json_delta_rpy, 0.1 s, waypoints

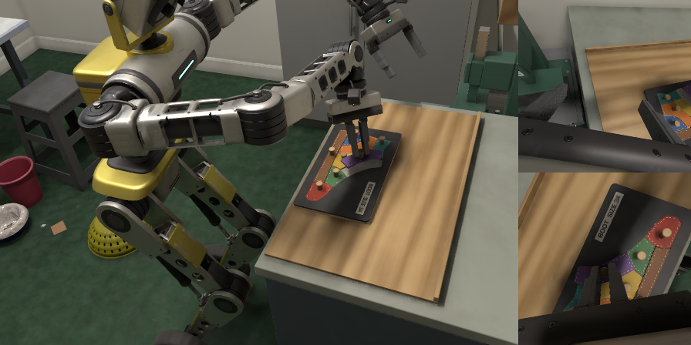R 486 24 67, 23 -39 -89, -86 -50 0, 13. L 550 298 131, 61 -35 -71, -50 -87 0, 110. Base. Camera 631 -850 809, -31 68 -66, 94 31 -12

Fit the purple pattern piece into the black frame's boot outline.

{"right": {"position": {"x": 0.0, "y": 0.0, "z": -22.0}, "rotation": {"roll": -0.3, "pitch": 0.1, "yaw": 0.5}, "grip": 0.00}, "left": {"position": {"x": -0.4, "y": -0.5, "z": 0.2}}, "base": {"forward": 0.1, "left": 0.1, "turn_left": 0.0}}
